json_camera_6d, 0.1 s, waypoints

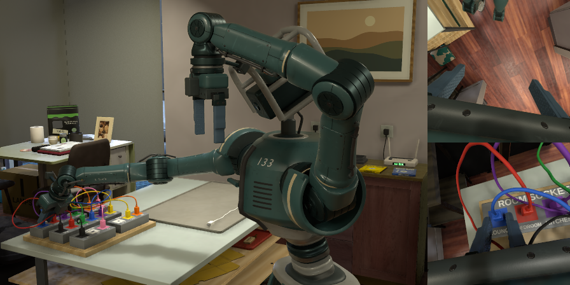R -581 265 1784, -50 74 45, 53 -15 83, 24. L -10 -20 1060, 1 99 17, 34 16 -93, 110. Base. Camera 633, -1 -99 -17
{"right": {"position": [-0.581, 0.265, 1.784], "rotation": [-0.685, -0.659, 0.312, 0.529, -0.154, 0.835], "gripper": 0.024}, "left": {"position": [-0.010, -0.020, 1.060], "rotation": [0.941, -0.071, 0.330, 0.337, 0.157, -0.928], "gripper": 0.110}, "base": [0.000, 0.000, 0.000]}

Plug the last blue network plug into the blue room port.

{"right": {"position": [-0.581, 0.266, 1.784], "rotation": [-0.687, -0.656, 0.313, 0.530, -0.157, 0.833], "gripper": 0.024}, "left": {"position": [-0.010, -0.020, 1.060], "rotation": [0.941, -0.071, 0.330, 0.337, 0.157, -0.928], "gripper": 0.110}, "base": [0.000, 0.000, 0.001]}
